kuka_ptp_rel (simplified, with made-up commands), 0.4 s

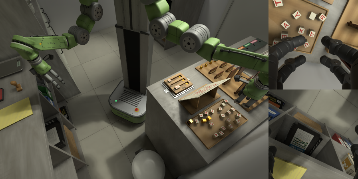R joints 7 -3 50 70 109 160 12, 503 -251 120, 0 0 -100, 0 100 0, 126, tips 18 -74 147, 18 74 147, -18 74 147, -18 -74 147. L joints 72 28 52 22 33 -127 -44, 199 743 153, -20 5 -98, -95 24 21, 24, tips 18 20 147, 18 -20 147, -18 -20 146, -18 20 146. Torso joints 734. Base. Camera 750 458 736, -52 -30 -80, -45 89 -4

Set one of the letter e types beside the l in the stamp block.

R: PTP_REL {A1 0.03, A2 -0.07, A3 0.06, A4 0.03, A5 -0.01, A6 0.02, A7 -0.04}
L: PTP_REL {A1 -4.01, A2 4.45, A3 -14.09, A4 0.91, A5 -19.34, A6 23.41, A7 27.89}
L: GRIP(23.4)
